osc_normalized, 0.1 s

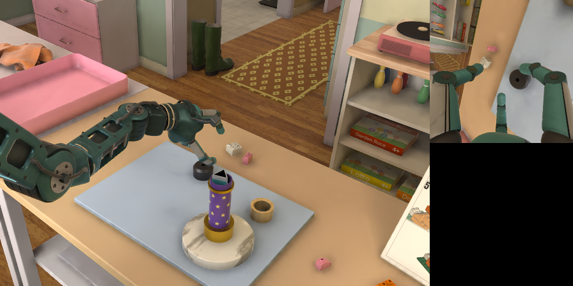R 672 -175 862, 52 -37 -77, -63 44 -64, 74, tips 0 -46 152, 39 23 152, -39 23 152. Camera -255 -465 1519, 80 23 -56, 30 -95 3

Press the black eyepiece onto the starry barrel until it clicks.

[0.002, -0.001, -0.024, 0.000, 0.000, 0.000, -0.01, 0.000, 0.000, 0.000, 0.000, 0.000, 0.000, 0.000, 0.000, 0.000]
